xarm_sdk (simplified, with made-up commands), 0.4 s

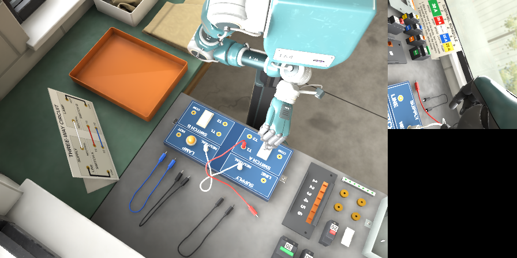R 213 -18 196, 30 -40 -86, 95 21 23, 15, tips 15 25 125, 15 68 125, 6 43 74, -10 40 66, -22 39 60. Base. Camera 634 -103 1113, -41 -13 -90, -21 98 -5
arm.set_servo_cartesian([213.3, -17.9, 195.9, 165.0, 26.5, 95.7])
arm.set_gripper_position(136)
arm.move_thumb(14.7, 25.3, 124.5)
arm.move_index(15.0, 68.2, 125.1)
arm.move_middle(6.2, 43.1, 73.9)
arm.move_ring(-9.9, 40.4, 65.8)
arm.move_little(-21.5, 38.7, 59.8)
base.move(0.0, 0.0, 0.0)

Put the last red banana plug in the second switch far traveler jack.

arm.set_servo_cartesian([273.6, -8.2, 213.2, 160.5, 6.7, 75.8])
arm.set_gripper_position(133)
arm.move_thumb(14.6, 25.3, 124.4)
arm.move_index(14.9, 67.8, 125.0)
arm.move_middle(6.1, 43.3, 73.8)
arm.move_ring(-10.0, 40.4, 65.5)
arm.move_little(-21.3, 38.7, 59.8)
base.move(0.0, 0.1, 0.0)
